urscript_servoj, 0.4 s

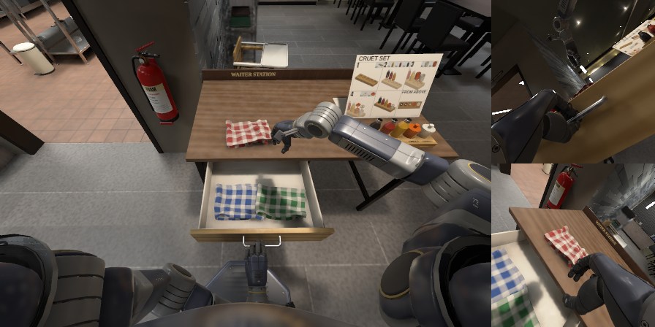R joints 46 74 -89 97 57 -60 30, 543 -129 952, 0 0 -100, 91 42 0, 32, tips 15 23 124, 24 70 125, 6 71 125, -10 40 66, -21 39 60. L joints -72 9 -47 43 -69 -110 133, 247 -53 723, 84 0 -55, -55 -1 -84, 0, tips 17 -43 122, 25 -50 126, 6 -45 122, -10 -43 56, -22 -42 51. Torso joints 601. Base. Head 0 54. Camera 106 -2 1452, 58 0 -81, 0 -100 0
servoj([0.8039, 1.2913, -1.5463, 1.6904, 0.9873, -1.0468, 0.5198]) # right
rq_move(169) # right
set_thumb([0.015, 0.023, 0.124]) # right
set_index([0.024, 0.070, 0.125]) # right
set_middle([0.006, 0.071, 0.125]) # right
set_ring([-0.010, 0.040, 0.066]) # right
set_little([-0.021, 0.039, 0.060]) # right
servoj([-1.2526, 0.1582, -0.8152, 0.7431, -1.2062, -1.9152, 2.3165]) # left
rq_move(255) # left
set_thumb([0.017, -0.043, 0.122]) # left
set_index([0.025, -0.050, 0.126]) # left
set_middle([0.006, -0.045, 0.122]) # left
set_ring([-0.010, -0.043, 0.056]) # left
set_little([-0.022, -0.042, 0.051]) # left
set_torso([0.601])
set_base([0.000, 0.000, 0.0000])
set_head([0.0000, 0.9491])

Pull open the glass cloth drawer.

servoj([0.8045, 1.2916, -1.5460, 1.6918, 0.9869, -1.0474, 0.5206]) # right
rq_move(168) # right
set_index([0.024, 0.071, 0.125]) # right
set_ring([-0.010, 0.041, 0.066]) # right
servoj([-1.2536, 0.1578, -0.8153, 0.7429, -1.2047, -1.9156, 2.3167]) # left
set_thumb([0.021, -0.077, 0.101]) # left
set_index([0.017, -0.027, 0.114]) # left
set_middle([0.004, -0.034, 0.113]) # left
set_little([-0.021, -0.042, 0.051]) # left
